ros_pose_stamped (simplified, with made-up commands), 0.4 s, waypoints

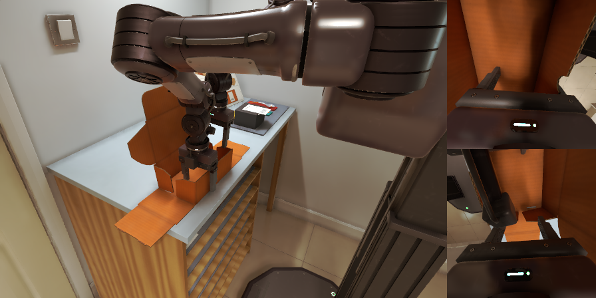R 458 -98 94, 4 0 -100, 100 -4 4, 70. L 431 41 16, -4 0 -100, -100 2 4, 90. Base. Camera 85 568 513, 39 -77 -51, -88 -47 4
right_pose: {position: {x: 0.4576, y: -0.0980, z: 0.0943}, orientation: {x: 0.720, y: 0.694, z: 0.014, w: 0.014}}
right_gripper: {position: 0.0696}
left_pose: {position: {x: 0.4309, y: 0.0411, z: 0.0165}, orientation: {x: 0.701, y: -0.713, z: -0.013, w: 0.013}}
left_gripper: {position: 0.0897}
base: {forward: 0.0000, left: 0.0000, turn_left: 0.000}

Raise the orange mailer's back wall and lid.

right_pose: {position: {x: 0.4562, y: -0.0996, z: 0.0853}, orientation: {x: 0.720, y: 0.694, z: 0.007, w: 0.007}}
right_gripper: {position: 0.0700}
left_pose: {position: {x: 0.4257, y: 0.0420, z: 0.0357}, orientation: {x: 0.701, y: -0.713, z: -0.025, w: 0.022}}
left_gripper: {position: 0.0900}
base: {forward: 0.0001, left: -0.0001, turn_left: 0.000}
